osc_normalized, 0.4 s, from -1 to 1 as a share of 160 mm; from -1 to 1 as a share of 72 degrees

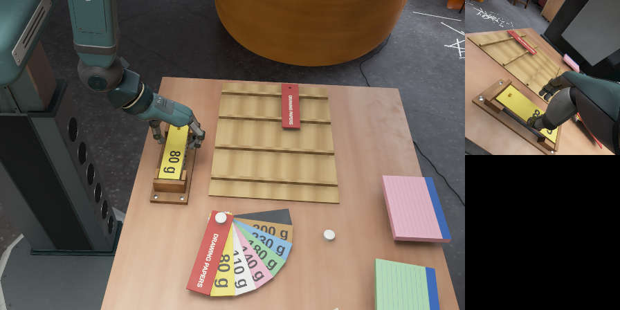R 18 414 897, -7 -1 -100, 3 100 -1, 53, tips 15 13 125, 21 81 126, 4 81 125. Base. Camera 642 536 1583, -65 0 -76, -1 100 1

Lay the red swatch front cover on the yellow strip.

[-0.164, 0.559, 0.064, 0.000, -0.002, 0.030, -0.11, 0.000, 0.000, 0.000, 0.000, 0.000, 0.000, 0.000, 0.000, 0.000, 0.000, 0.000, 0.000]
